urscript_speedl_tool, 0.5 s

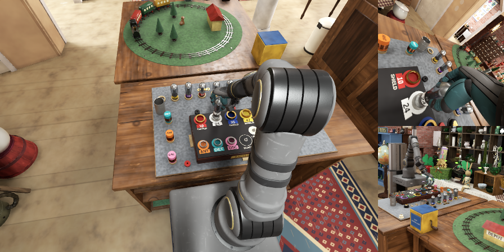R 118 576 487, 0 100 0, -63 -1 78, 27, tips 13 19 104, 18 58 105, 3 59 105. Base. Head -9 56. Camera 725, 0 83 56, 100 0 0

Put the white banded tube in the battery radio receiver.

speedl(in_tool([0.000, 0.002, 0.007, 0.00, 0.00, 0.00]), a=5)
rq_move(216)
set_thumb([0.000, 0.000, 0.000])
set_index([0.000, 0.000, 0.000])
set_middle([0.000, 0.000, 0.000])
set_base([0.000, 0.000, 0.000])
set_head([0.00, 0.00])
